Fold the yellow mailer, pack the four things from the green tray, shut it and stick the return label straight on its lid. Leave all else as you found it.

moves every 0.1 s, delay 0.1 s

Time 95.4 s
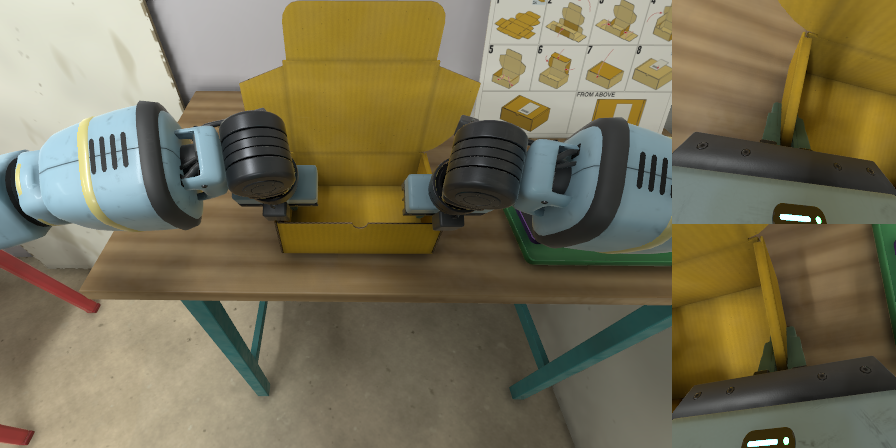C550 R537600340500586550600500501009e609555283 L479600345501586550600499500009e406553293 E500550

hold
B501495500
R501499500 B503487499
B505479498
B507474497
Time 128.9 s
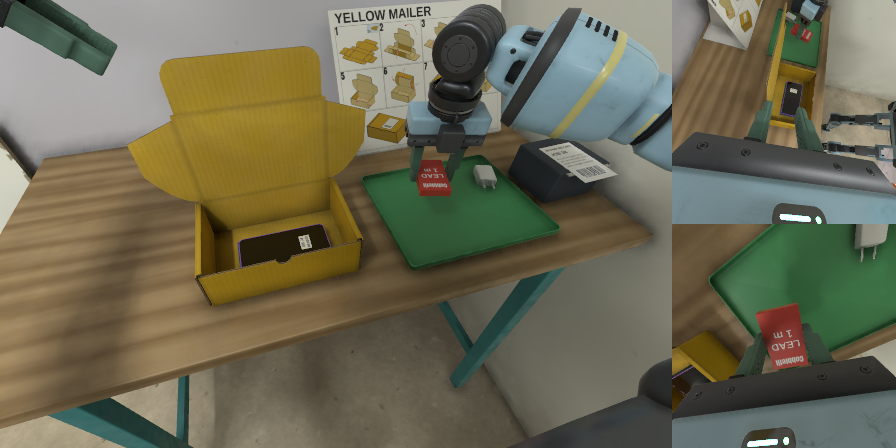C546 R537585357500600509600500500050e598544309 L439531341568571520529500404032e395531264 E483546

R455492470500493500500e477496509
R453493472500492500500e472495510
R451495476499492500500e467496510
R450498479499493500500e461497510
R449500484500494500500
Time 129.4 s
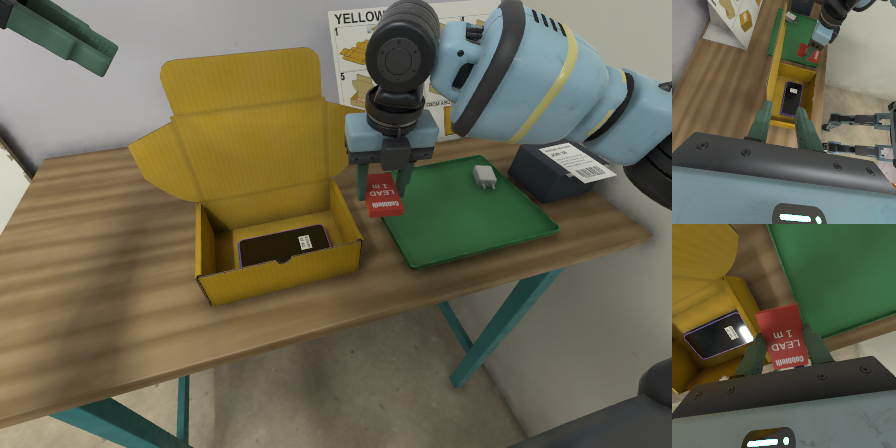C546 R511582343499600509599500514050e582542315 L439531342568571520529500404032e395531264 E483546

R448502487500495500500
R447503489500495500500
R447504490500495500500
R448505491500495501500e453498498
R452506492500495501500e457498495
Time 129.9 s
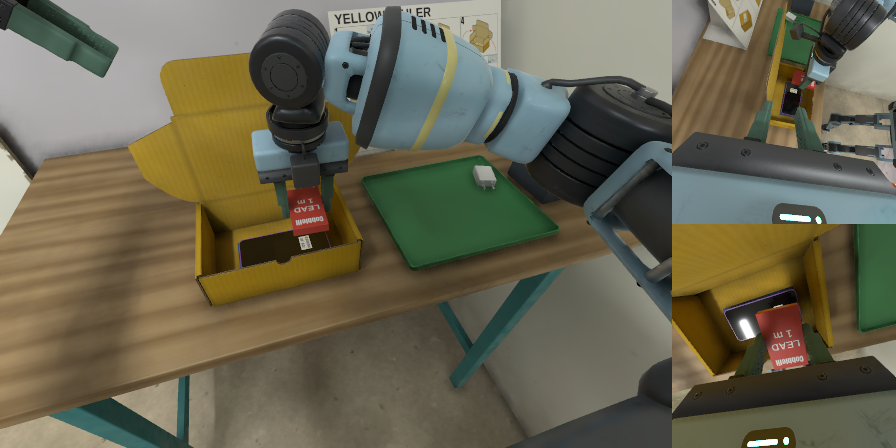C546 R483584336499600508597499524050e556542316 L439531341568571520529500404032e395531264 E483546

R463504495e466500494
R475503497500498500500e476500495
R488502499
hold
R500499500
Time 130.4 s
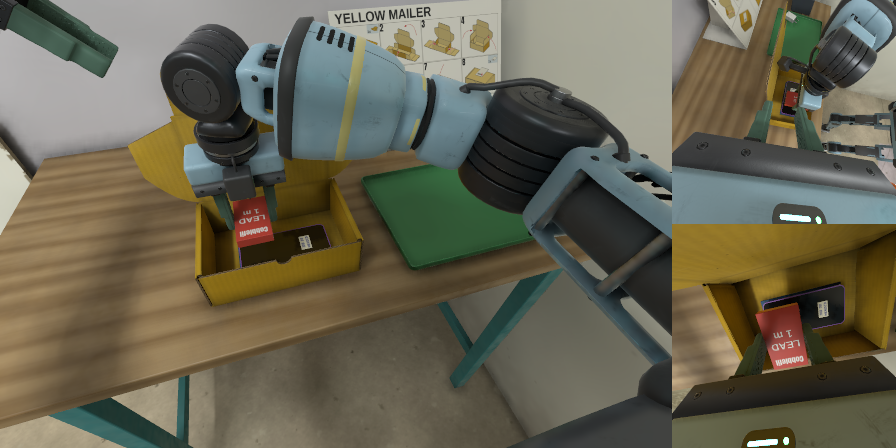C546 R468585334498600508596499528050e544541314 L439531341568571520529500404032e395531264 E483546

hold
R500503500
R500518500
R500533500
R501537500
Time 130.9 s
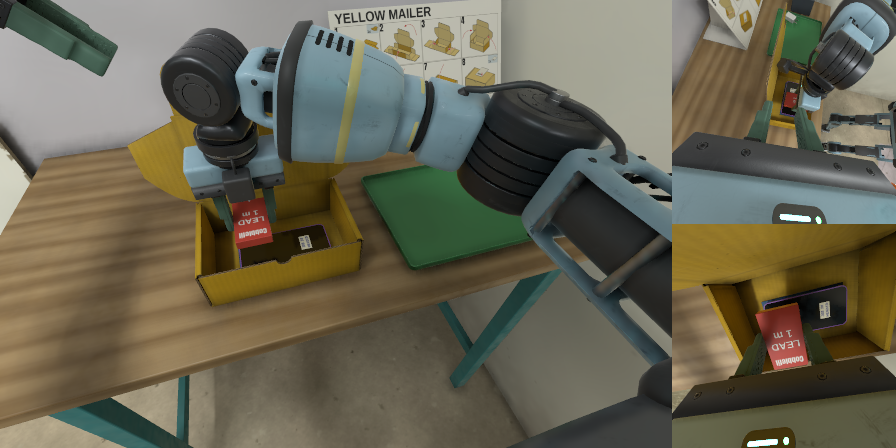C546 R468590334498600508596500528050e545546314 L439531341568571520529500404032e395531264 E483546

R500531500
R500522500
R500514500
R500507500
hold
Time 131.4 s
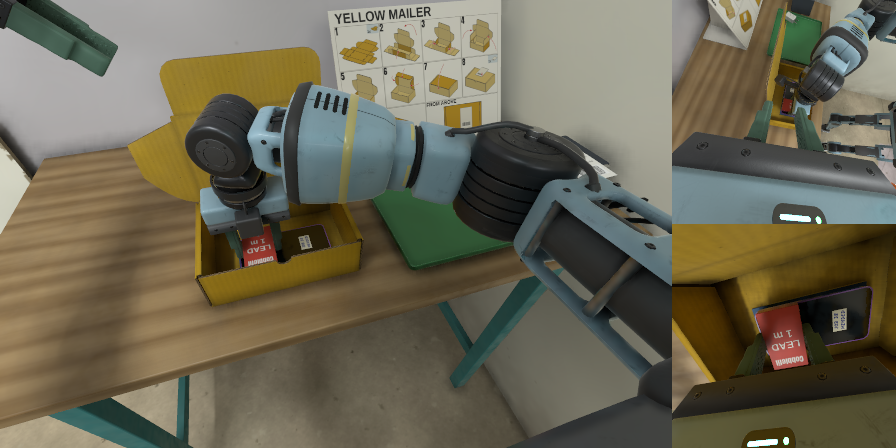C546 R468603334498600508596500528050e545552314 L439531341568571520529500404032e395531264 E483546

hold
hold
R500500500500499500510
hold
hold
hold
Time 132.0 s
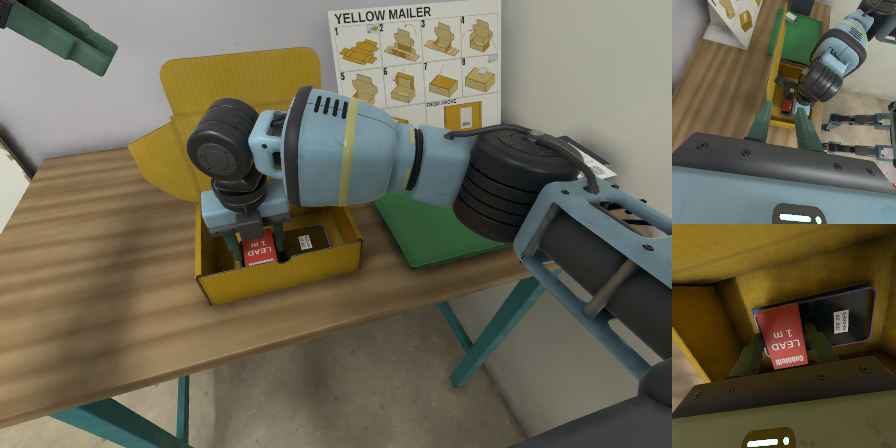C546 R468603334498600508596500529060e545552314 L439531341568571520529500404032e395531264 E483546

R500488500e501490501
R501467499e501480502
R501456498e502476501
R503460497
R513471500500502500497
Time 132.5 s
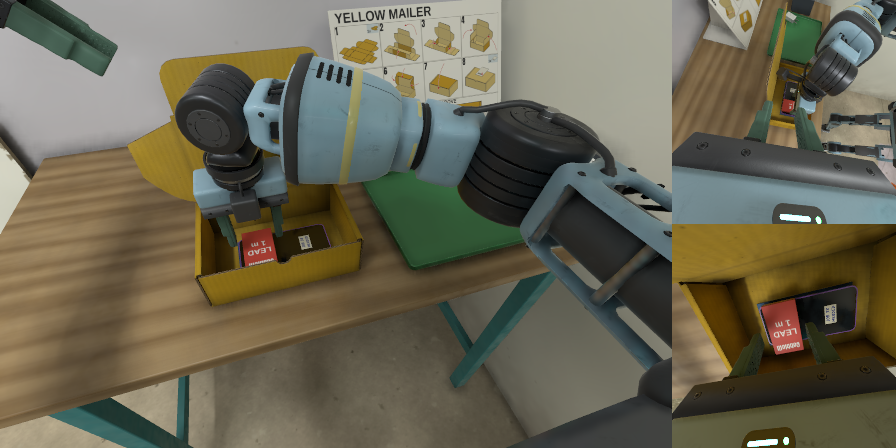C546 R469590333498600508596500529060e546543315 L439531342568571520529500404032e395531264 E483546

R531483504500503500500
R545490508500504500500
R551494510500505500497
R553497511500505500500e548499502
R553498512500505500497e550498498
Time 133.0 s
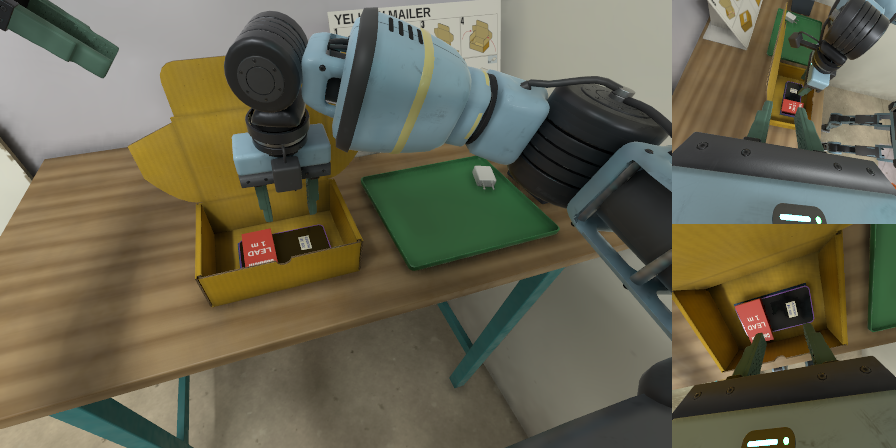C546 R489583336498600509597500522054e567542317 L439531342568571520529500404032e394531264 E483546

R552498514499506500500
R552499516500506500500
R551503518500505499500
R549504522500505499500
R547506525499505500500e532500490
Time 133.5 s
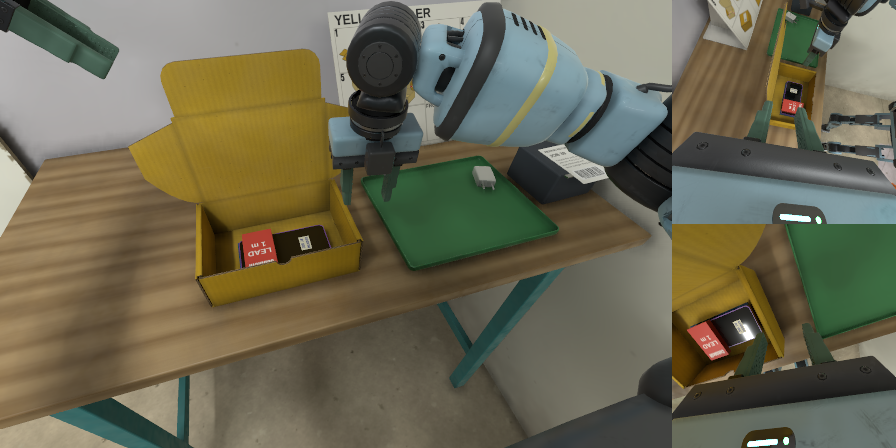C546 R517583345499600509599500512051e590544312 L439532342568571520529500404032e394531264 E483546

R546508527500505500500
R545508528500505500500
R545509528500505500500
R545510528500504500500
R544511529500504499500
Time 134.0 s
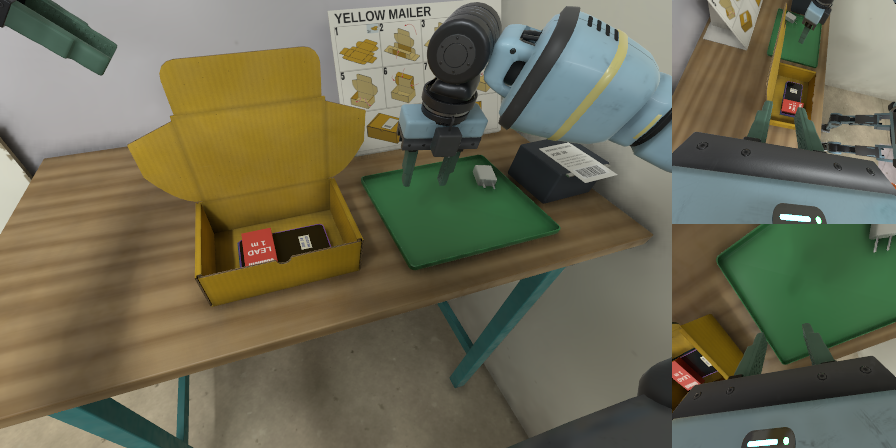C546 R542587359499600508600501503051e603545307 L439531341568571520529500404032e395531264 E483546

R543511530500504499500e509500495
R542512530500504500500
R541512530501504500500
R540513529501503500500
R537511527501503500500
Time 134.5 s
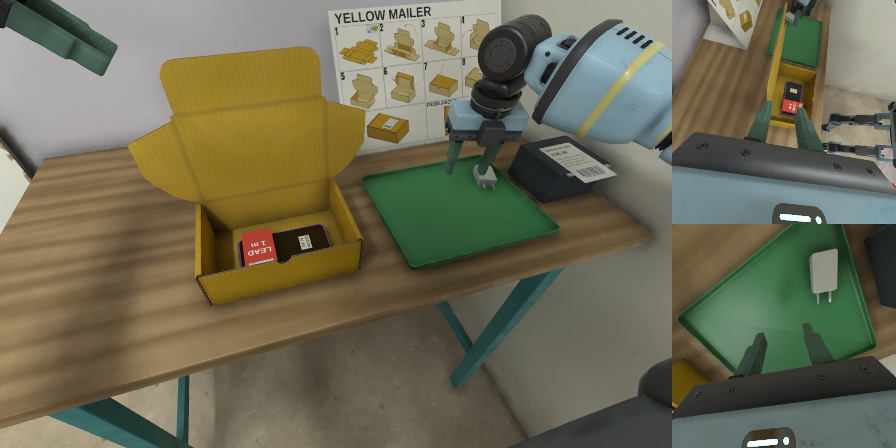C546 R565593376500600508600500496051e605546306 L439531341568571520529500404032e395531264 E483546

R532510523500503500500
R523508518
R515506512
R508503507501501499500
R503501503
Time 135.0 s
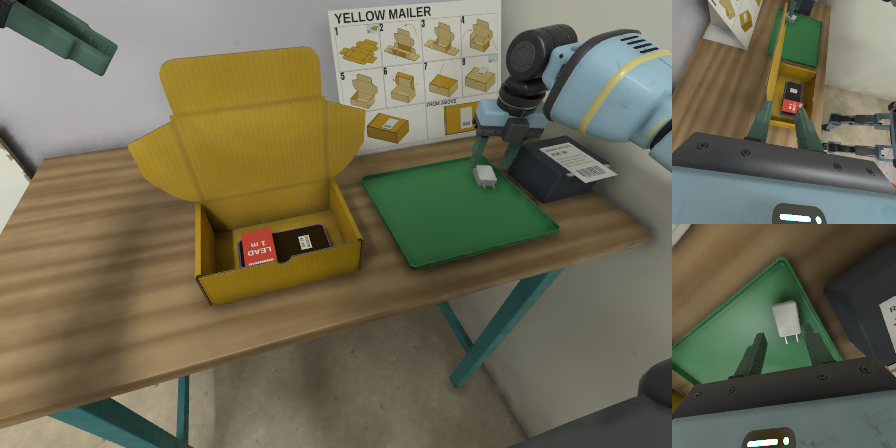C546 R579597385500600508600500493051e602547307 L439531341568571520529500404032e395531264 E483546

hold
R500500500500500500500
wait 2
R500504503
R500510505
R499515504
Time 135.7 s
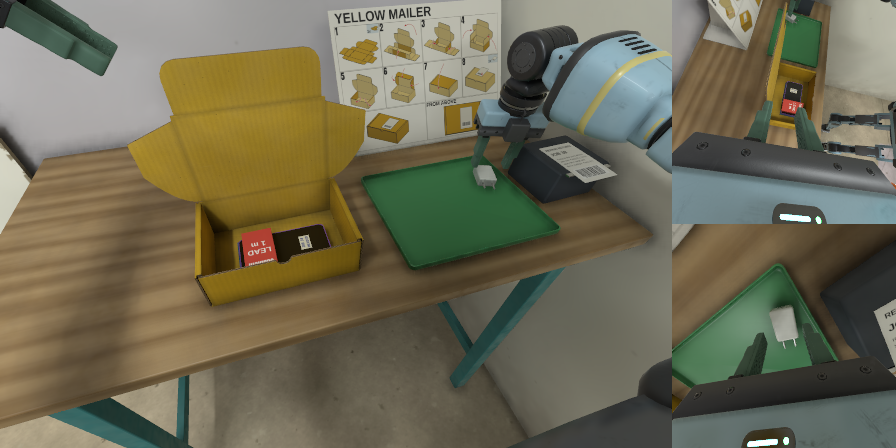C546 R579599387501600509600500492051e600548308 L439531341568571520529500404032e395531264 E483546

R500517502
R500517501e498503501
R500514500
R500508500
hold
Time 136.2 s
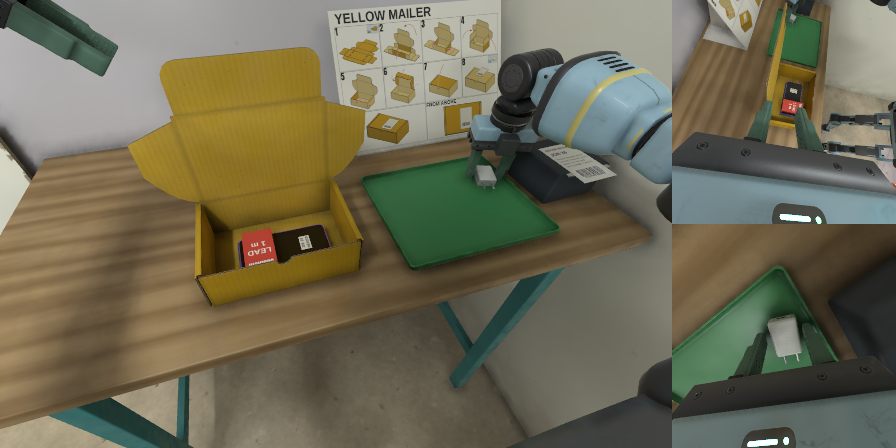C546 R579607387501600509600500492051e599551308 L439531341568571520529500404032e395531264 E483546

hold
R500499500500499500497
hold
R500500500
R500500500500500500497
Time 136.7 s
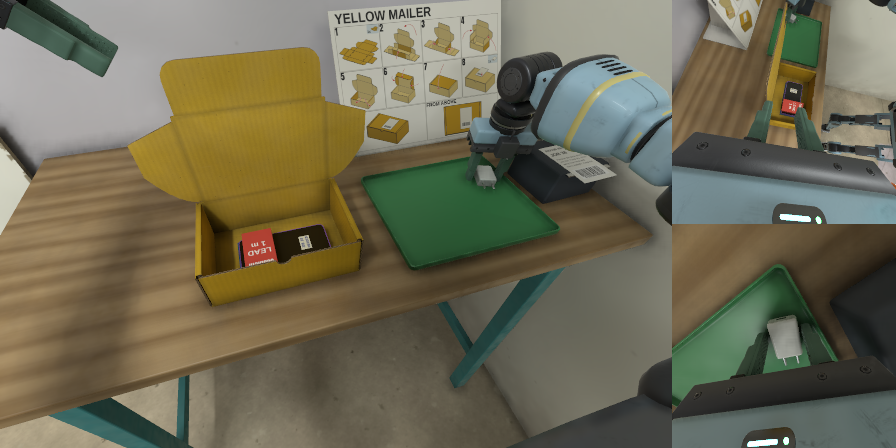C546 R579607387501600509600500493048e600550308 L439531341568571520529500404032e395531264 E483546

hold
R500500500500500500497
hold
R500500500500500500497
hold
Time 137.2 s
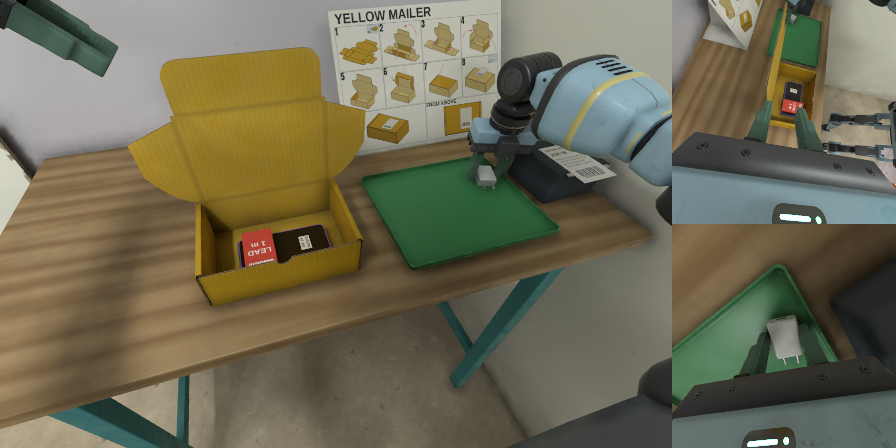C546 R579607387501600509600500493039e600550308 L439531341568571520529500404032e395531264 E483546

R500500500500500500497
hold
R500500500500500500497
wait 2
R500499500
R500490499
R500480499
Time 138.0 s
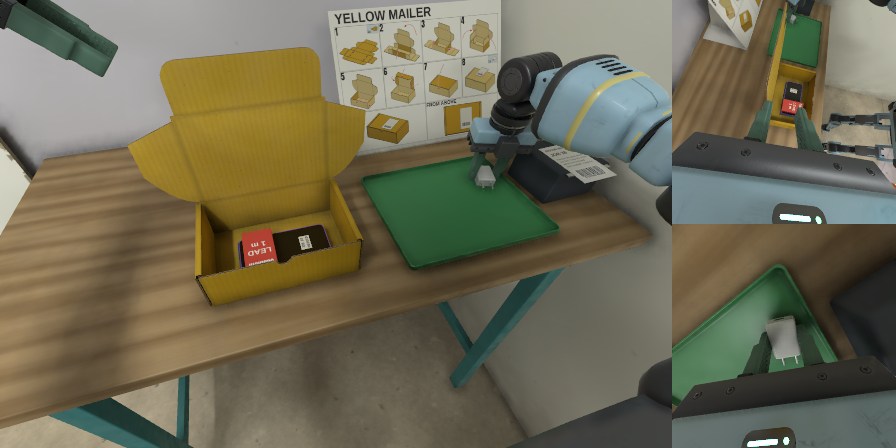C546 R579607387501600509600500493036e600550308 L439531341568571520529500404032e395531264 E483546

R500475498
R498476496
R490479490500499500500
R480482482500497500500
R468485475500496500500
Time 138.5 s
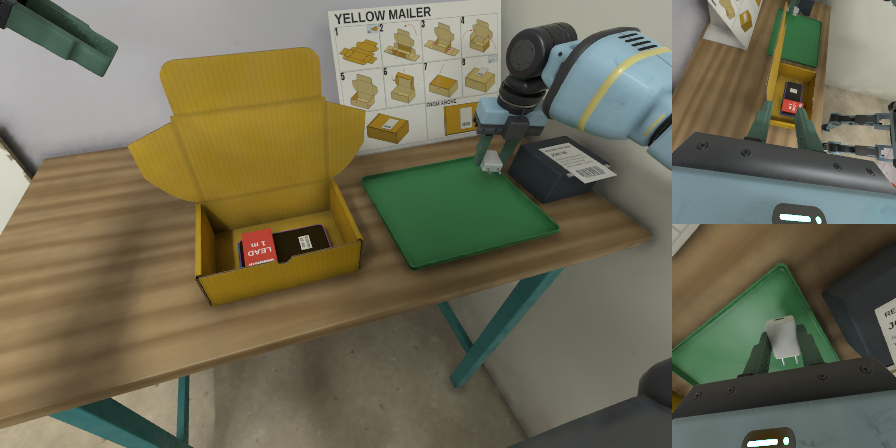C546 R576595384501600509600500494036e604546307 L439531341568571520529500404032e395531264 E483546

R461487471500495500500
R458490470499494500500e503496498
R457492469499494500500e500495500
R457492470500494500500
R456492470500494500500
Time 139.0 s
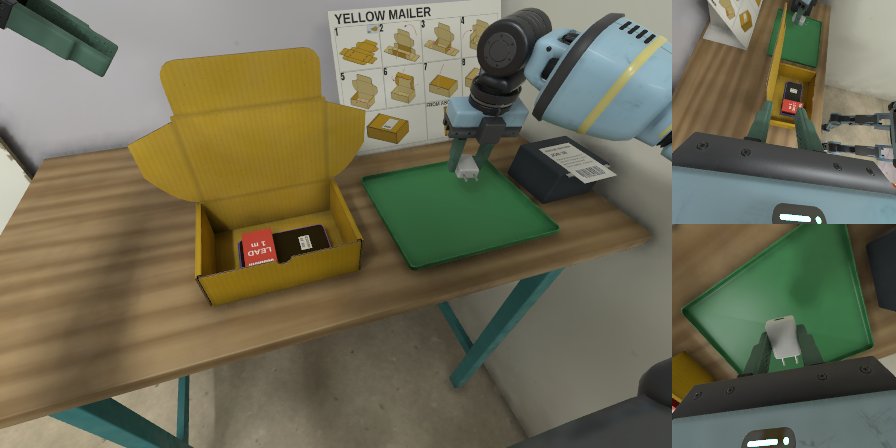C546 R555589368500600509600499504036e605544306 L439531341568571520529500404032e395531264 E483546

R456492471499494501500
R456493472499494501500
R456492472500494500500e481496509
R455491472500493500500e477494510
R455492473499493500500e474496510
